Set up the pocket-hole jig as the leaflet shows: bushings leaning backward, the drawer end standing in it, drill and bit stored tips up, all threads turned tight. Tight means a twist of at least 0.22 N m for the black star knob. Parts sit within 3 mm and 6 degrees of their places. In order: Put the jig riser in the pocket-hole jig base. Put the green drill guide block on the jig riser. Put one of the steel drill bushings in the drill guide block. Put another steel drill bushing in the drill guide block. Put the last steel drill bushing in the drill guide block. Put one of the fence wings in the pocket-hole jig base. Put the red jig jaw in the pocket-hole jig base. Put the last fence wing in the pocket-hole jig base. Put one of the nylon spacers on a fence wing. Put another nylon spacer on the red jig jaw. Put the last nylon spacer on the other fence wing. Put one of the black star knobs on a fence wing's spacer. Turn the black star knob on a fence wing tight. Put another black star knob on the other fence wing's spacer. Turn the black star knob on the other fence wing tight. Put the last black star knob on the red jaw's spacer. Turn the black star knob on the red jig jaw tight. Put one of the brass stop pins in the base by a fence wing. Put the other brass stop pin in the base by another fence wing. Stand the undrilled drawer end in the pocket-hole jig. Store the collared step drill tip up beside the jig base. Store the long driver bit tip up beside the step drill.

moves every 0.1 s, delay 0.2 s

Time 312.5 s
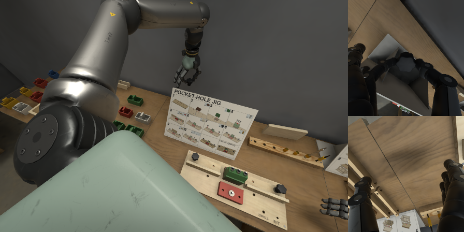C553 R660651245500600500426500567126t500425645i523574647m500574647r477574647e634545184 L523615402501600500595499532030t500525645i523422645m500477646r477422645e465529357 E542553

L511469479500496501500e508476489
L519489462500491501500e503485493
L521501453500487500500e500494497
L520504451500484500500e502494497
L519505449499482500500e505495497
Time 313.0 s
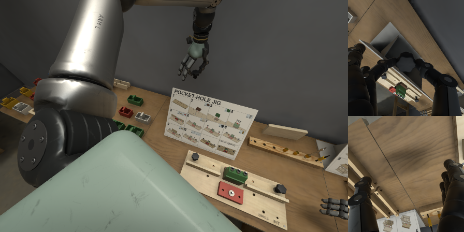C553 R660651245500600500426500567126t500425645i523574647m500574647r477574647e634545184 L529598391500600500591500541030t500525645i523422645m500477646r477423645e467514352 E542553

L518505449499482500500e508499499
L518505450500483500500e510501499
L519506450500482500500e515495496
L518506450499482500500e519495495
L518505450499482500500e520499496
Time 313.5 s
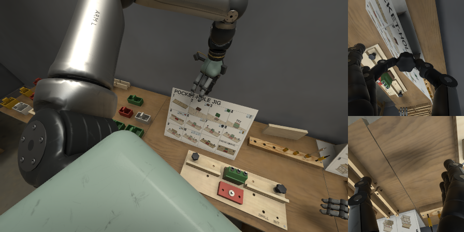C553 R660651245500600500426500567126t500425645i523574647m500574647r477574647e634544184 L540601364500600501573500568030t500525645i523422645m500477646r477423645e468511351 E542553

L518506450499482499500e523503497
L518506450499482499500
L517506450500482500500
L516508450500483500500e532499489
L516510449499482500500e533495485
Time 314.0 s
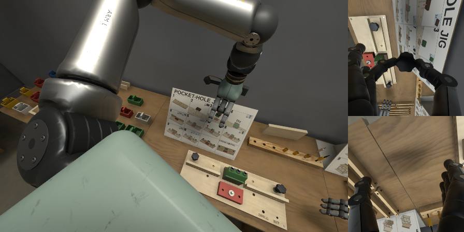C553 R660651245500600500426500567126t500425645i523574647m500574647r477574647e634545184 L551605337500600500546500589030t500525645i523422645m500477646r477423645e479511349 E542553

L515511450499483500500e533501486
L514513451500489500500e534508488
L512517452e535511487
L510521453499499499500e534513486
L507523454
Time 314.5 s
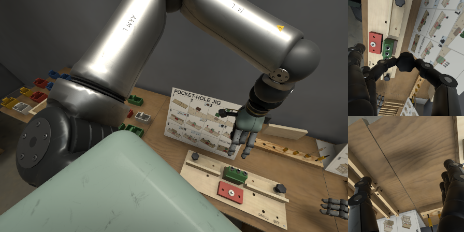C553 R660651245500600500426500567126t500425645i523574647m500574647r477574647e633545185 L560611310499600501521499598030t500525645i523422645m500477646r477423645e497511342 E542553

L504528455
L503531457
L501534460
L500536462
L499540466
